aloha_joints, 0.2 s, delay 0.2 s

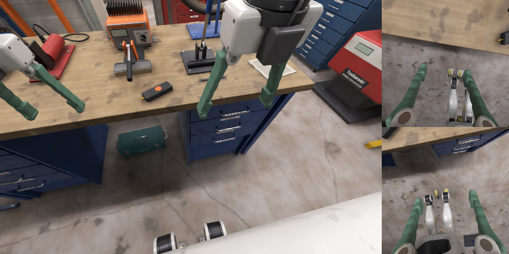R joints 167 26 -86 127 -84 41 -165, 408 -145 1043, 0 0 -100, 0 -100 0, 124. L joints 167 37 -112 111 -82 31 160, 538 274 985, -1 0 -100, 0 -100 0, 100. Torso joints 276. Camera 234 -15 1253, 54 -12 -83, -21 -98 0
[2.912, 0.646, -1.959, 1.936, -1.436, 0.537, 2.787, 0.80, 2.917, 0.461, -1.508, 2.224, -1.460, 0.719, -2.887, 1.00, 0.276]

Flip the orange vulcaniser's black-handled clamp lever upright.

[2.877, 0.419, -2.034, 1.662, -1.329, 0.537, 2.750, 0.42, 2.913, 0.462, -1.509, 2.225, -1.459, 0.716, -2.886, 1.00, 0.277]
